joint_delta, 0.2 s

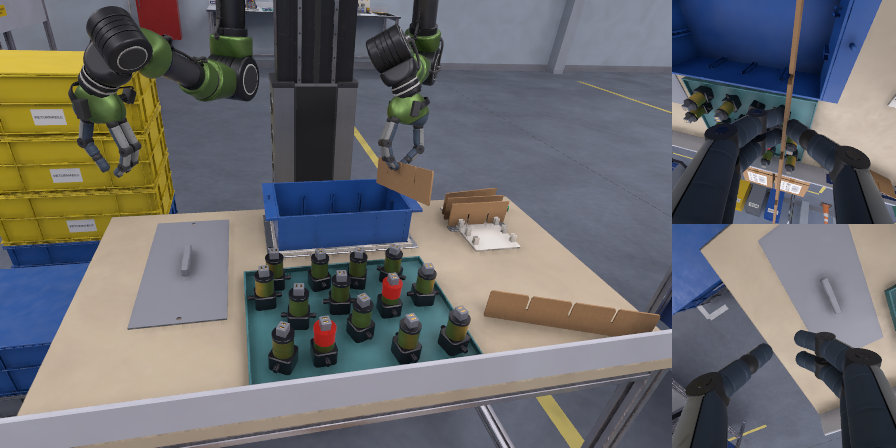R joints 31 -3 119 -42 -107 -111, 343 -460 222, 0 0 -100, 45 89 0, 21, tips 0 -20 146, 12 18 146, -12 18 146. L joints -35 -21 131 -35 -110 -61, 343 109 202, 30 -21 -93, 4 98 -20, 0, tips 0 9 144, 12 -6 146, -12 -6 146. Torso joints 844. Base. Camera 1150 -226 561, -83 21 -52, 22 98 5

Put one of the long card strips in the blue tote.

R500500500500500500501t500499499i500500501m500500501 L444521499466500304500t500490495i500508496m500508496 B500500500
